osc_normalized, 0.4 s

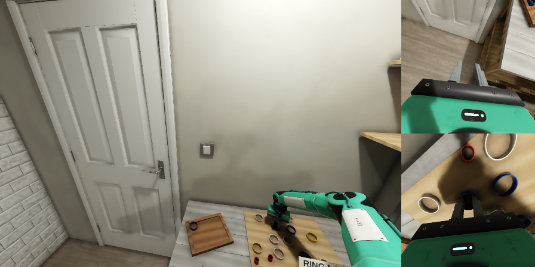R 507 -699 785, -1 0 -100, -82 -58 1, 20. L 434 189 863, 63 -27 -73, -40 -91 -1, 30. Base. Camera 139 -39 1605, 85 -38 -35, -41 -91 0

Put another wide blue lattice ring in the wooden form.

[0.014, 0.072, 0.271, 0.001, 0.002, 0.029, 0.56, 0.000, 0.000, 0.000, 0.000, 0.000, 0.000, 0.46, 0.000, 0.000, 0.000]
